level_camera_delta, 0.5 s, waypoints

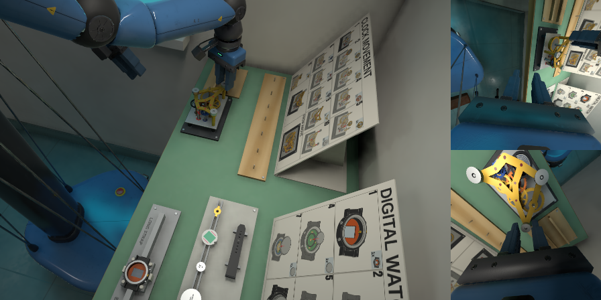R 28 564 652, 0 100 0, -72 0 70, 27. L -219 532 645, 59 79 -17, 73 -61 -31, 27. Base. Camera 1520, 4 81 59, 100 -5 0

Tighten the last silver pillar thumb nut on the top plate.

R500500500500375500500 L500500500 B500500500
